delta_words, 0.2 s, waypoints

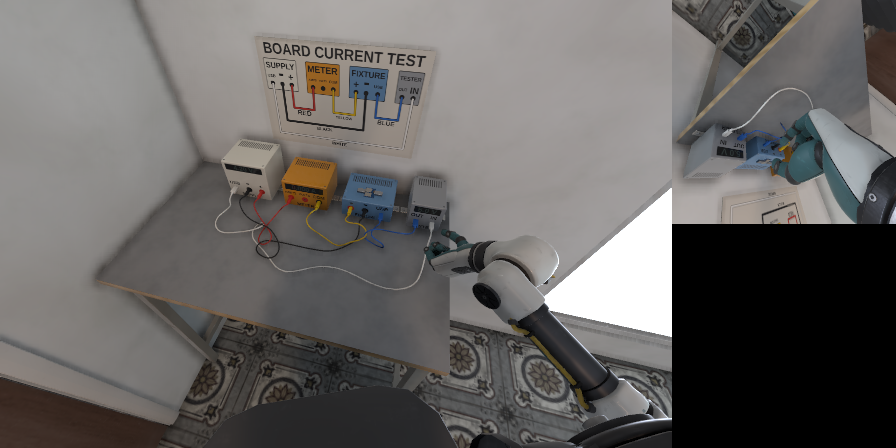R 243 530 413, -12 25 96, -46 84 -28, 12, tips 15 27 124, 15 67 125, 6 43 74, -10 40 66, -21 39 59. Base. Head -8 49. Camera 685, 0 75 66, 100 0 0

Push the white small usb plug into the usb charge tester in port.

R left 5 up 3 near 7 tipaway 10 ccw 17 tipright 13 open 1t500500500i500500500m500500500r500500500l500500499 B500500500
